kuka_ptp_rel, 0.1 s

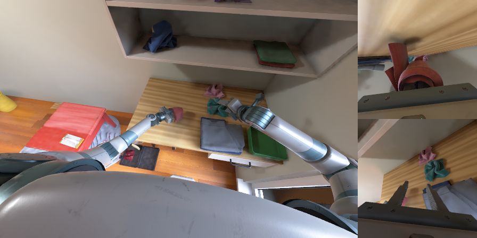R joints 35 47 -55 133 21 -73 101, 587 -170 1098, 70 26 -67, -26 -78 -57, 60. L joints 17 23 -37 72 114 -19 90, 681 94 873, 68 -68 -29, 71 71 0, 4. Torso joints 931. Base. Head 10 58. Camera 123 12 1642, 52 9 -85, 17 -98 0

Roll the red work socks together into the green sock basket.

L: PTP_REL {A1 -0.45, A2 -0.41, A3 0.17, A4 -0.02, A5 -0.08, A6 0.12, A7 -0.49}
L: GRIP(0.4)
